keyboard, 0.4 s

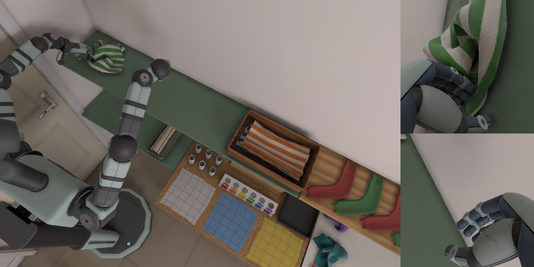R -118 781 627, -8 99 7, 9 -6 99, 23, tips 13 22 104, 18 57 105, 4 57 105, -11 57 102. L -563 985 895, -8 97 23, -92 2 -40, 32, tips 12 -17 104, 18 -61 105, 3 -61 105, -11 -62 102. Base. Camera 1431, 5 91 42, 100 -6 0

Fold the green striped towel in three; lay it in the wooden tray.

L> f8
